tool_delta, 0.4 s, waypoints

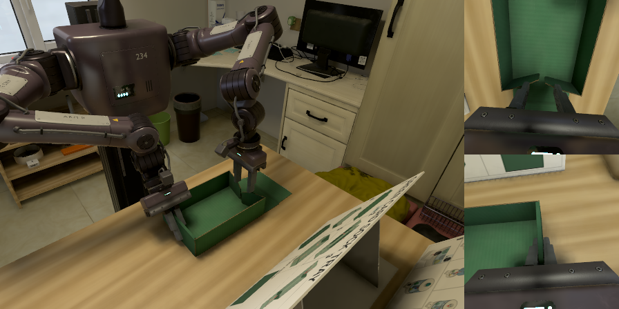R -108 572 491, 42 76 -50, -77 0 -64, 7. L 49 525 639, 0 100 -1, -63 1 78, 46. Base. Camera 1395, 2 56 83, 100 -3 0

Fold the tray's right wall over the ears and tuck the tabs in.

R490501513500499500499 L498502510499499500502 B500500500
